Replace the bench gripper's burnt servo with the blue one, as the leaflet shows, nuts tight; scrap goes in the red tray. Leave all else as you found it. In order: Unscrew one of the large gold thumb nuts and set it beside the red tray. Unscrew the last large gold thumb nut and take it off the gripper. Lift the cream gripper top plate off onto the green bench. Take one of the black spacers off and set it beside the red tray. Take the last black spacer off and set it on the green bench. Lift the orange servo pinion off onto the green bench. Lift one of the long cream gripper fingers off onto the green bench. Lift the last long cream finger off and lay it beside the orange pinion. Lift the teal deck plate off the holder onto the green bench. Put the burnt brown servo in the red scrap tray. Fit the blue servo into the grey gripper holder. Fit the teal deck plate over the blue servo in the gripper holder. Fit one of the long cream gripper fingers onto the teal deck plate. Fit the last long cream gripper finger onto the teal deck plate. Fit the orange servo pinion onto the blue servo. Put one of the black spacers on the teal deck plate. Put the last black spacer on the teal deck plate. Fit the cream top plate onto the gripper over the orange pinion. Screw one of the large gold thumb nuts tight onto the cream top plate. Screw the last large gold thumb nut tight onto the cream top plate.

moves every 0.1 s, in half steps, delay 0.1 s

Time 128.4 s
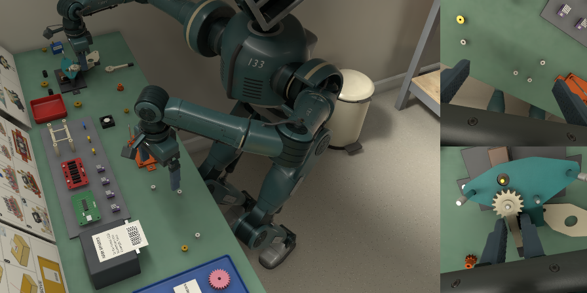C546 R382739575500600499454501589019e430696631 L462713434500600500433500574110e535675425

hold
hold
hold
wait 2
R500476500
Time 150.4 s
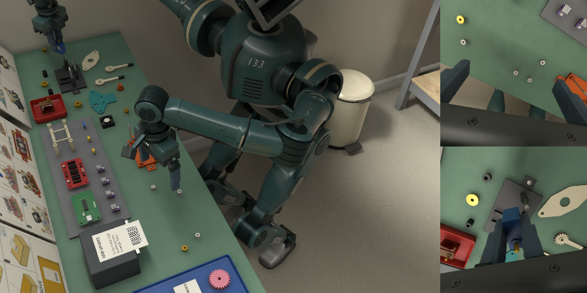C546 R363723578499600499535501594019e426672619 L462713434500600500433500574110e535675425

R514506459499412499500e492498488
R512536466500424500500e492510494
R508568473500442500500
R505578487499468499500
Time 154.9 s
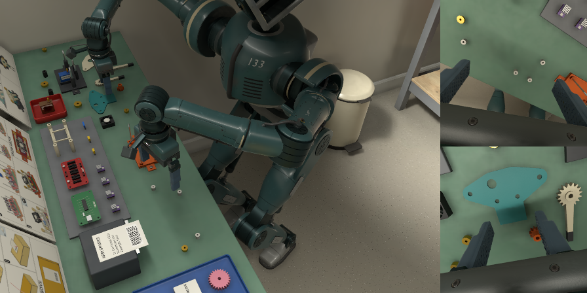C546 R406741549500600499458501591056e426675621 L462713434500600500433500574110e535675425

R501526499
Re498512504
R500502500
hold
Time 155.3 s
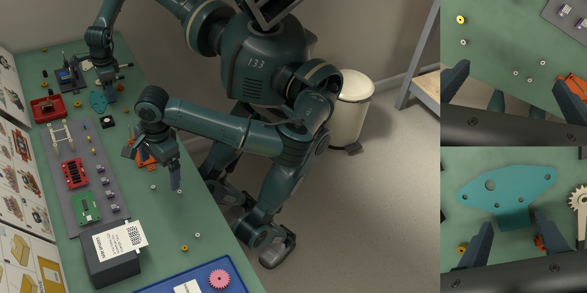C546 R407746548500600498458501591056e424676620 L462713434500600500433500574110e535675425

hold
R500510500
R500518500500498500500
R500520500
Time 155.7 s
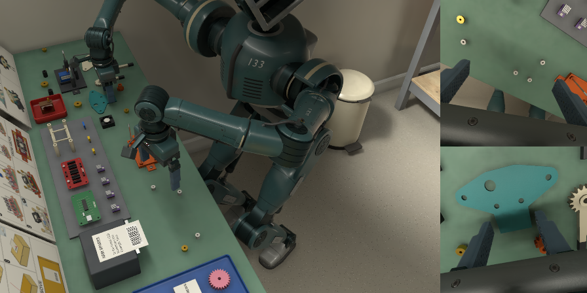C546 R407748548500600499458501591056e424677620 L462713434500600500433500574110e535675425

R501516499
hold
R500502500
R500500500500500500481
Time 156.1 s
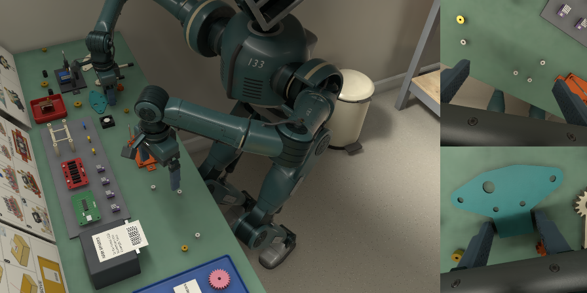C546 R407750548500600499457501590056e424677619 L462713434500600500433500574110e535675425

hold
hold
hold
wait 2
R499474501500500500490
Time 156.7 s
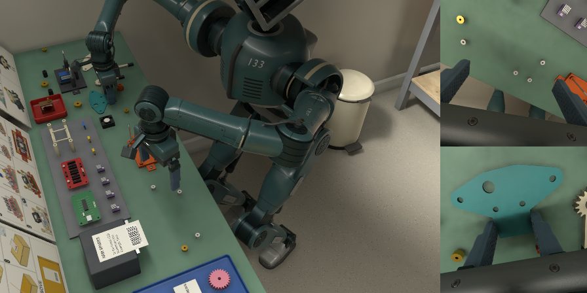C546 R407750548500600499457501590045e424677619 L462713434500600500433500574110e535675425

R494448506
R481428521
R465424539500502500500
R450434552
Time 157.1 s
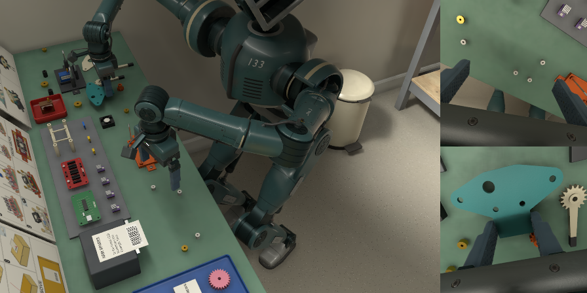C546 R406743549500600498457501590045e426677622 L462713434500600500433500574110e535675425

R443444562
R437450568e508532520
R436452569e505526514
R436458569
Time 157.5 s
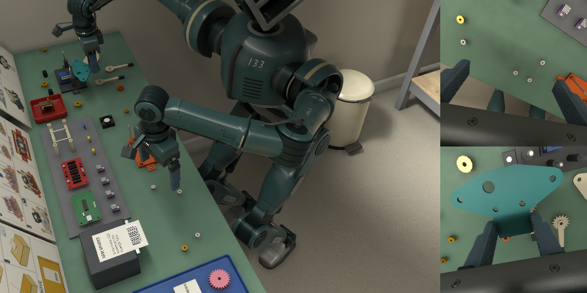C546 R393727563500600497457502590045e429684629 L462713434500600500433500574110e535675425

R439468566
R453504550
R472536529
R487538515
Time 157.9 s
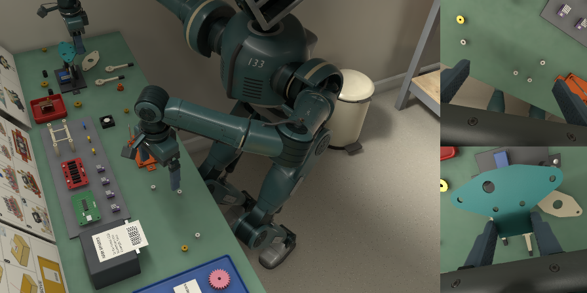C546 R381722576500600497457503590045e430687630 L462713434500600500433500574110e535675425

R494524506
R500510500
hold
R500500500
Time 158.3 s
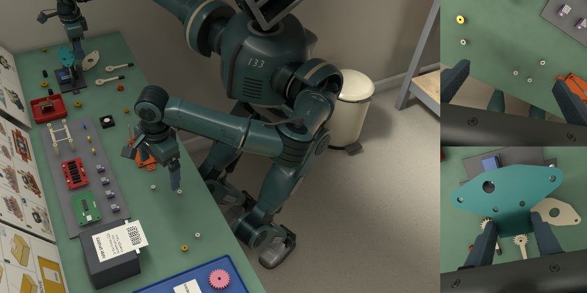C546 R379728578500600498457502590045e430690631 L462713434500600500433500574110e535675425

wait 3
R500502500500498500500
R500506500
R501510499
R501510499
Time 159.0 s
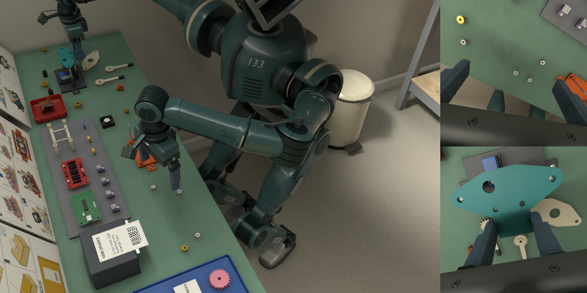C546 R379729578500600498457502590045e430691631 L462713434500600500433500574110e535675425

R500510500
R500512500
R500512500
R500510500
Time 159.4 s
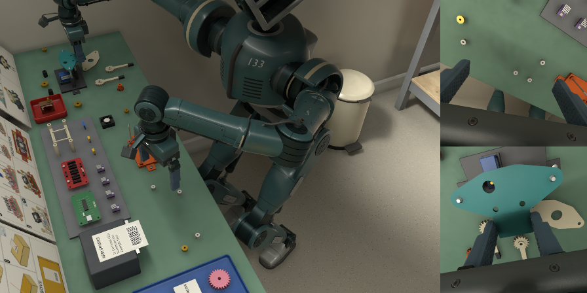C546 R379731578500600498457502590045e430692631 L462713434500600500433500574110e535675425

R500510500
R500512500
R500512500
R500512500
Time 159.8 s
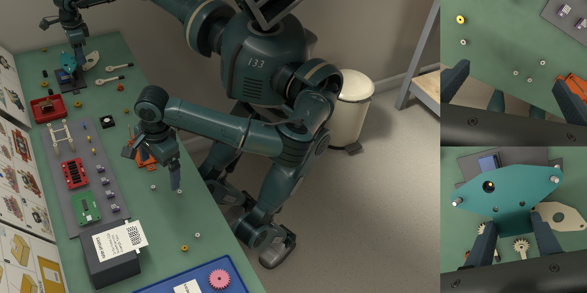C546 R379734578500600498457502590045e430693632 L462713434500600500433500574110e535675425

R499510499
R499510499
R500510500
R500512500
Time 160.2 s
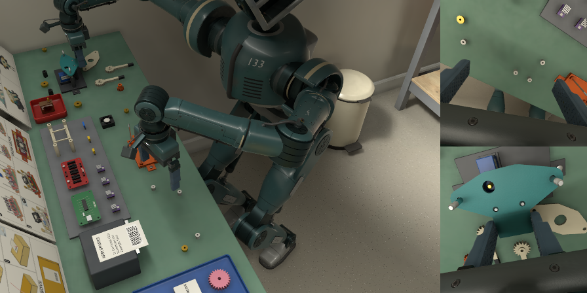C546 R379736577500600498457502590045e430694632 L462713434500600500433500574110e535675425

R500512500
R500512500
R500512500
R500510500
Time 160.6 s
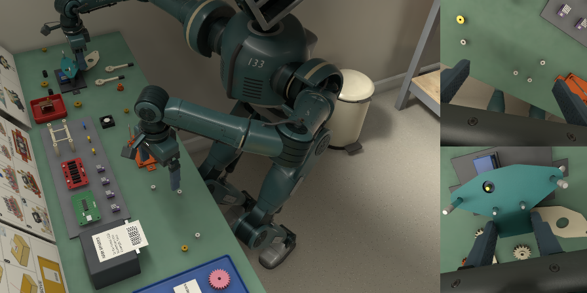C546 R379739577500600498457502590045e430695632 L462713434500600500433500574110e535675425

R500506500
hold
hold
R500502500500500500511
hold
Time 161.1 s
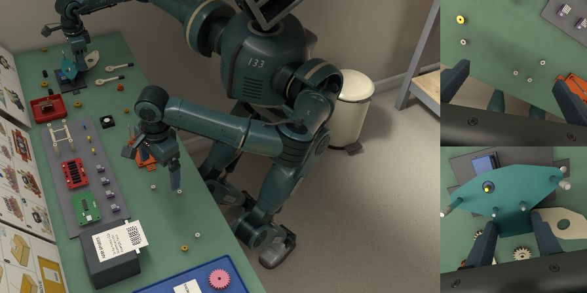C546 R379740577500600498457502590045e430696632 L462713434500600500433500574110e535675425

hold
hold
R503492500
R510474499
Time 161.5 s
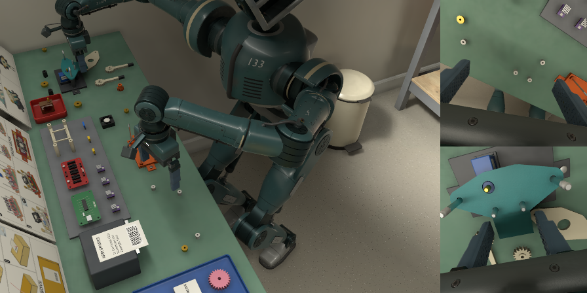C546 R379740577500600498457502590056e430696632 L462713434500600500433500574110e535675425

R526464492500500500463
R556474483
R578496475500502500500
R586518474
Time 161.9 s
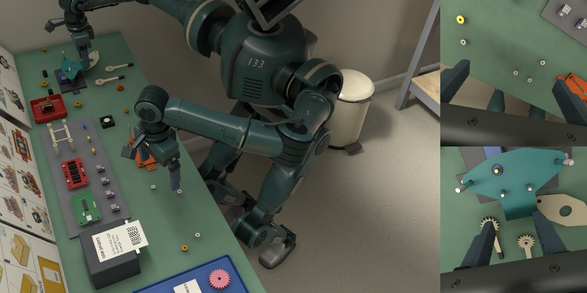C546 R386734576499600498457501590046e431700633 L462713434500600500433500574110e535675425

R573534478e514546506
R546548487e517524512
R523548495500500497500
R509536497
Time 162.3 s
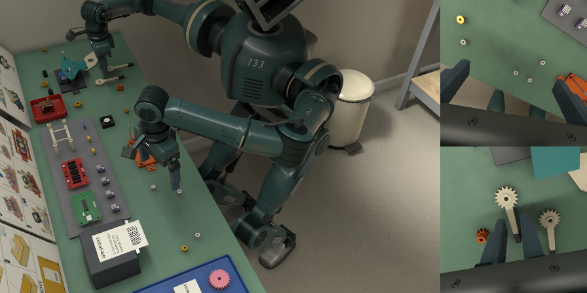C546 R400741571499600499458501591019e434710635 L462713434500600500433500574110e535675425

R501520499
hold
hold
hold
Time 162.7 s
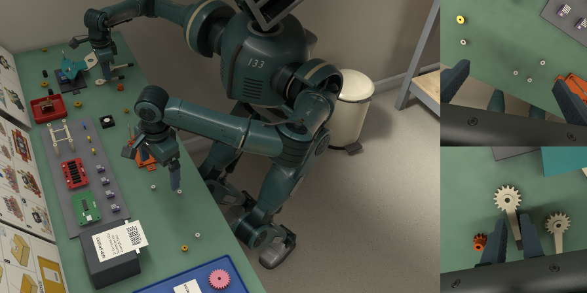C546 R401746571500600498458501591019e435713635 L462713434500600500433500574110e535675425

R501512499
R501522499
R501522499
R500518500
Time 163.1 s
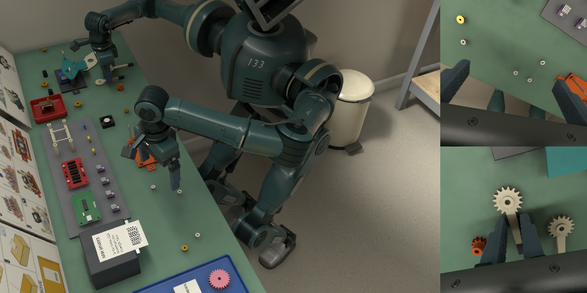C546 R401749571500600498458501591019e436713635 L462713434500600500433500574110e535675425

hold
R500504500
R500500500
R500500500500500500488
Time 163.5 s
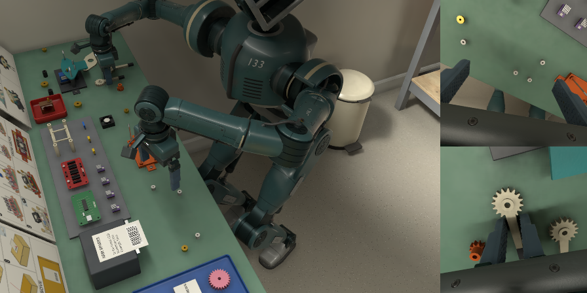C546 R401751571500600498458501591019e436714635 L462713434500600500433500574110e535675425

hold
hold
hold
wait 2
R497476500
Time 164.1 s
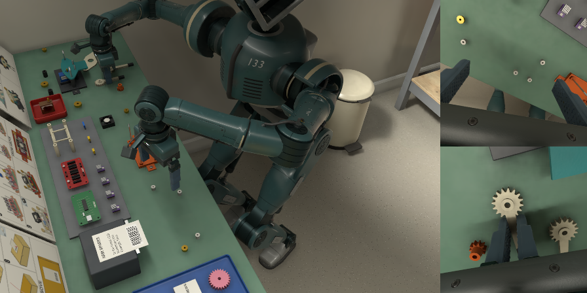C546 R401751571500600498458501591010e436714635 L462713434500600500433500574110e535675425

R491450503
R474432505
R453426509
R435432512
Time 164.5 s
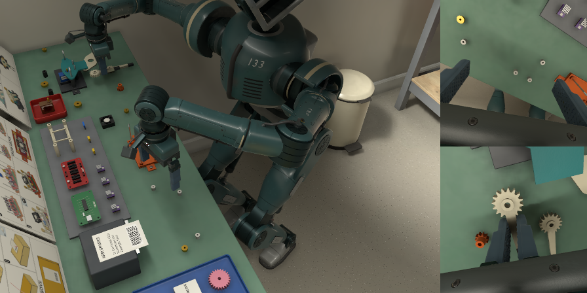C546 R397739572500600498458502591010e434709635 L462713434500600500433500574110e535675425

R427446514
R437476512
R456504509
R476518504
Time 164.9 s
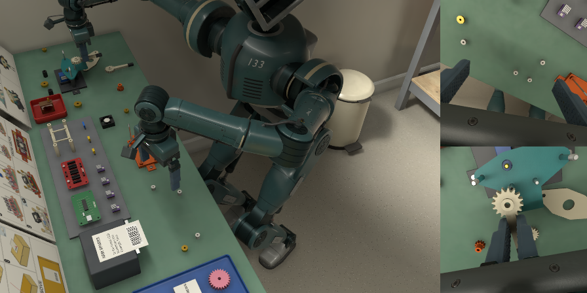C546 R385730574501600498458502591010e430693632 L462713434500600500433500574110e535675425

R493516501
R500508500
R500504500
hold
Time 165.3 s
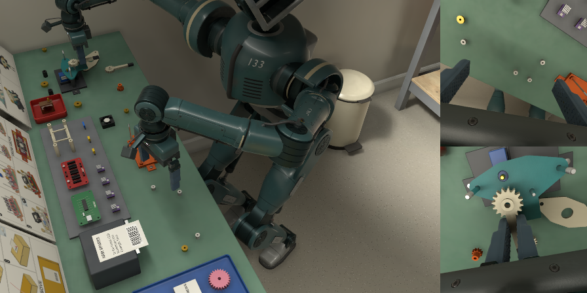C546 R382733575500600498458502591010e430693631 L462713434500600500433500574110e535675425

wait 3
R501502499
R501504499501498501500
R500508500
R500512500500500500500
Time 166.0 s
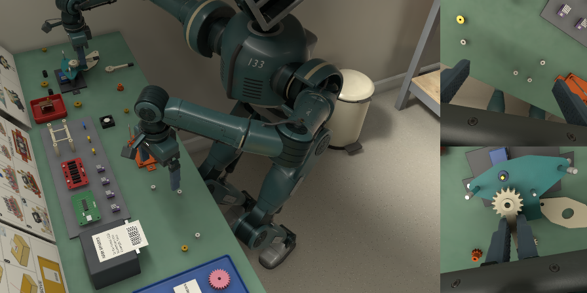C546 R382734574500600498457501590010e430693631 L462713434500600500433500574110e535675425

R501512501
R501512501
R500512500
R500512500
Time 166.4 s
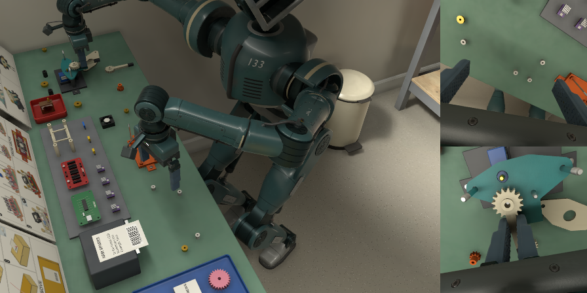C546 R382736575500600498457501590010e430694632 L462713434500600500433500574110e535675425

R500510500
R500508500
hold
hold
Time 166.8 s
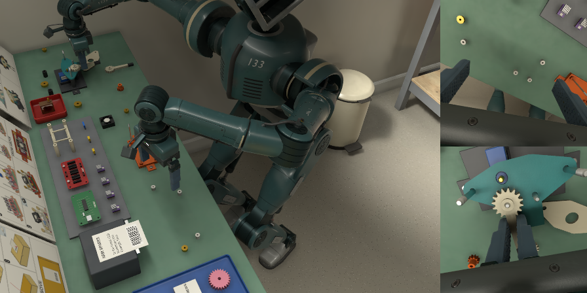C546 R382738575500600499457501590010e430695632 L462713434500600500433500574110e535675425

R500502500500500500510
R500502500500500500509
hold
hold
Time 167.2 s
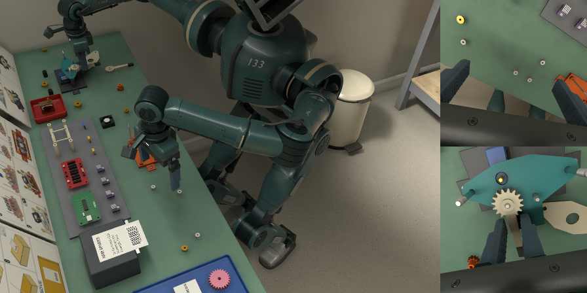C546 R382739575500600498457501590019e430695632 L462713434500600500433500574110e535675425

R500498500
R501482501
R507462504
R528458518
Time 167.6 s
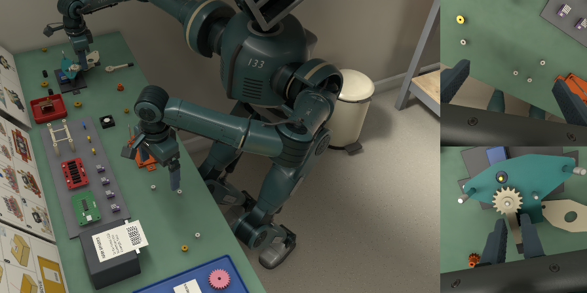C546 R382737575500600498457501590019e430695632 L462713434500600500433500574110e535675425

R551468531499502499500
R556488533e524574516
R549504528e530534523
R546512528e536512529
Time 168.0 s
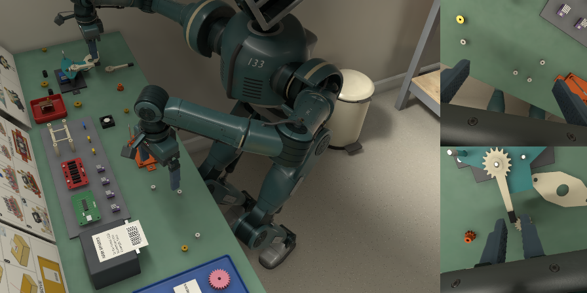C546 R392731581499600497458502591019e433708634 L462713434500600500433500574110e535675425

R546518528e540514531
R553532535e553530533
R553544535501502499500e559542530
R536552524e548532521
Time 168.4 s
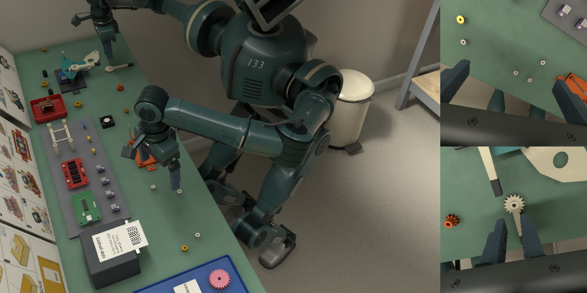C546 R403737588499600498459501591019e443713641 L462713434500600500433500574110e535675425

R517550509
R506536503
R501518499
R500508500
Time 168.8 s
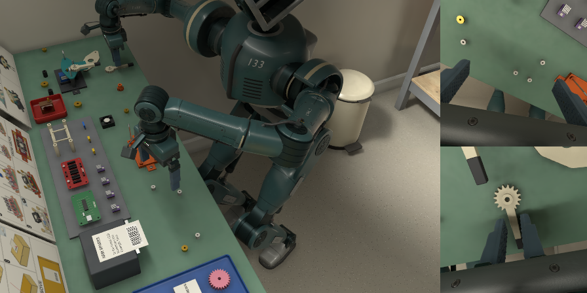C546 R407746591500600499459501591019e451718645 L462713434500600500433500574110e535675425

hold
hold
R501510499497500500500
R501520499
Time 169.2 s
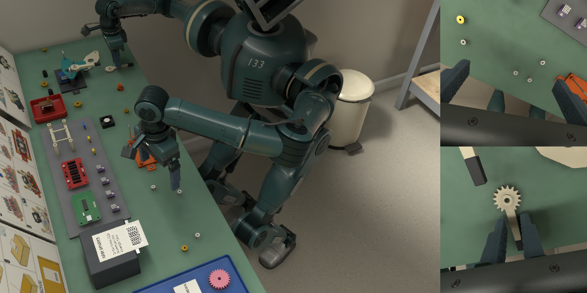C546 R407746590500600499459501591019e451718645 L462713434500600500433500574110e535675425

R500522500
R500518500
R500510500
hold
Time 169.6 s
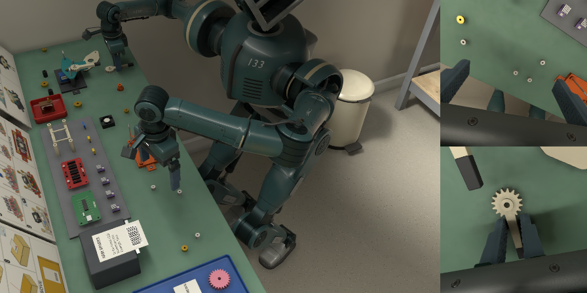C546 R407751590500600498459502591019e453719645 L462713434500600500433500574110e535675425

hold
R500500500500500500487
hold
hold
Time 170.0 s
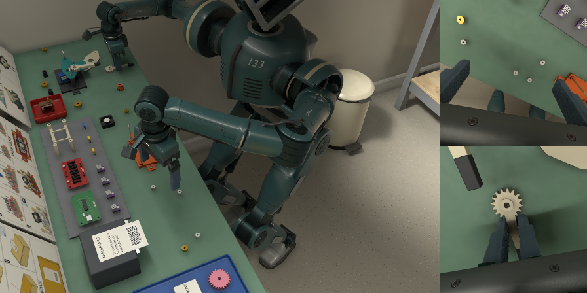C546 R407751590500600498459502591011e453719645 L462713434500600500433500574110e535675425

hold
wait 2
R500474500
R499446499
R489422497
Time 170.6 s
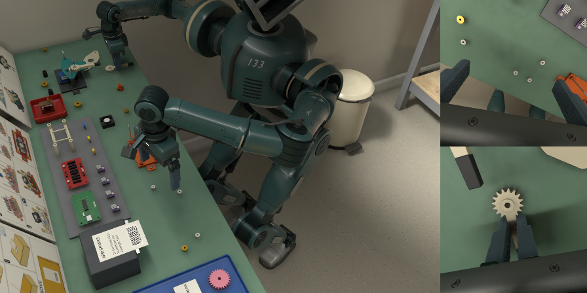C546 R407749590500600498459502591010e452719645 L462713434500600500433500574110e535675425

R475412494e456442489
R447430484e447426482
R421458475501498499500
R406474471
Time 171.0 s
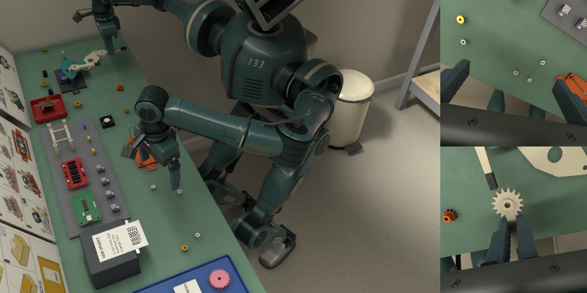C546 R401732589500600498459502591010e443709642 L462713434500600500433500574110e535675425

R406486471500498503500
R424506478501498504500
R447526487
R473530495
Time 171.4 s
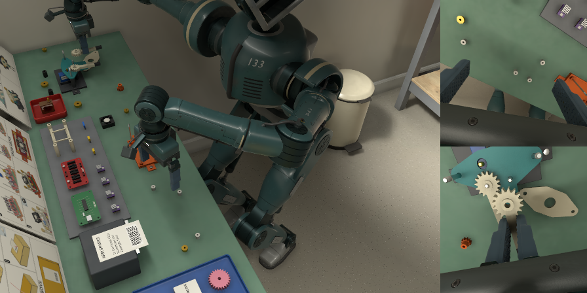C546 R383728583501600498458502591010e432698633 L462713434500600500433500574110e535675425

R492522500
R500510500
R500504500
R500502500
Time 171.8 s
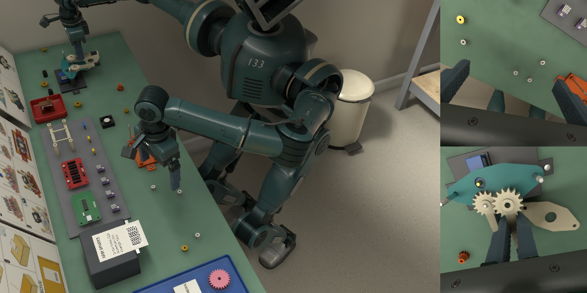C546 R378733582500600498458501591010e431697633 L462713434500600500433500574110e535675425

hold
hold
hold
R500502503499500499500
R500506506
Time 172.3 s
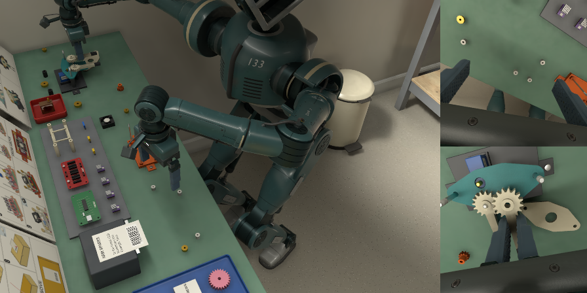C546 R378734582500600498458501591010e431697633 L462713434500600500433500574110e535675425

R500508503
R500510500
R500512500
R500512500
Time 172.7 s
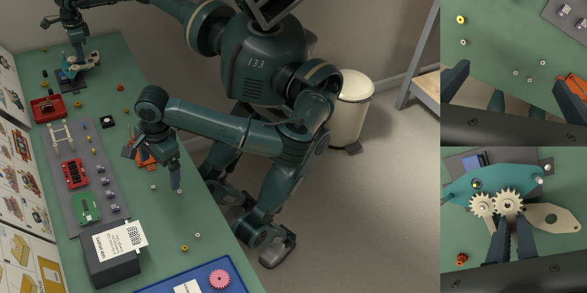C546 R378736582500600498458502591010e431698633 L462713434500600500433500574110e535675425

R500510500
R500510500
R500510500
R500508500
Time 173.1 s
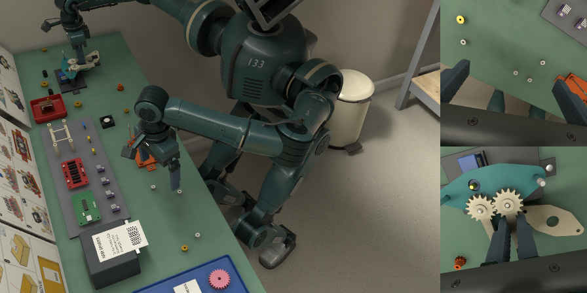C546 R378738582500600498458502591010e431698633 L462713434500600500433500574110e535675425

hold
hold
R500502500500500500510
R500502500500500500509
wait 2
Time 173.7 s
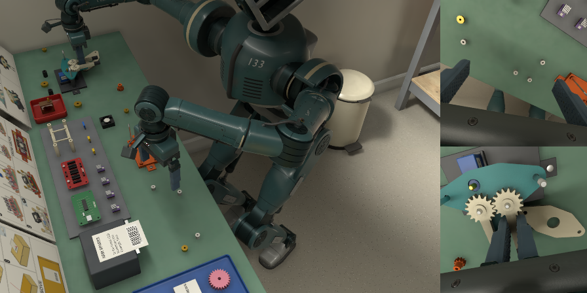C546 R378738582500600497458502591010e432698634 L462713434500600500433500574110e535675425

hold
hold
R500492500
R500470500
